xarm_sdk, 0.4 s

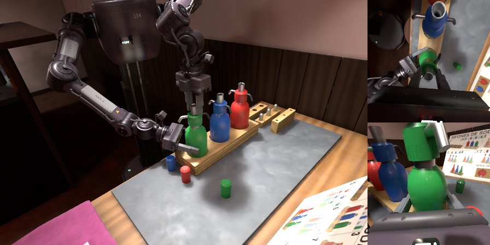R 635 59 103, 63 75 -21, 77 -64 0, 78. L 631 56 246, 0 0 -100, 95 31 0, 35. Base. Camera 1194 -212 585, -79 31 -53, 42 91 -8
right.set_servo_cartesian([635.1, 58.9, 102.7, -180.0, -78.0, 50.2])
right.set_gripper_position(606)
left.set_servo_cartesian([631.3, 56.0, 245.8, 180.0, -0.1, 107.8])
left.set_gripper_position(274)
base.move(0.0, 0.0, 0.0)

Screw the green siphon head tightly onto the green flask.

right.set_servo_cartesian([635.3, 58.4, 102.7, -180.0, -78.0, 50.2])
right.set_gripper_position(479)
left.set_servo_cartesian([631.3, 55.7, 246.1, 179.9, -0.1, 157.1])
